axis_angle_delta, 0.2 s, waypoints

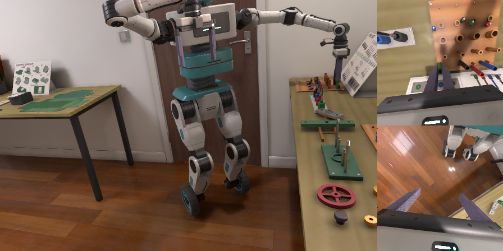R 388 -209 1076, 0 0 -100, 0 100 0, 128. L 350 647 811, 0 0 -100, -76 65 0, 13. Base. Camera 1389 -687 1264, -86 34 -39, 42 90 -13

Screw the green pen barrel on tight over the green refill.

right position: 0.0 0.0 0.0
left position: 0.0 -0.1 1.6; rotation: 0.48 0.88 0.07 0.1; gripper: 0.0
base: 0.0 0.0 0.0
